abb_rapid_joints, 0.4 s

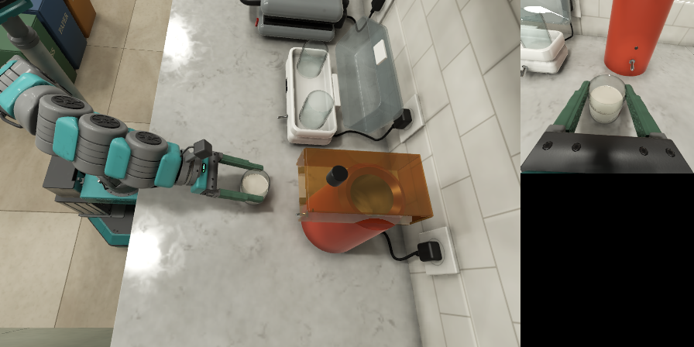R joints 38 -4 5 22 36 17 129, 525 -199 996, 91 0 -42, 0 -100 0, 59. Torso joints 205. Camera 474 -408 1570, 9 37 -92, 99 1 10
MoveAbsJ [37.6,-3.5,4.8,22.5,36.2,17.0,129.1], vmax, fine, tool0;
g_MoveTo 59.1;
Set_torso [205.3];

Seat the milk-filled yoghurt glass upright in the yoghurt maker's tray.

MoveAbsJ [37.3,-3.5,3.7,21.9,37.2,17.5,131.2], vmax, fine, tool0;
g_MoveTo 50.0;
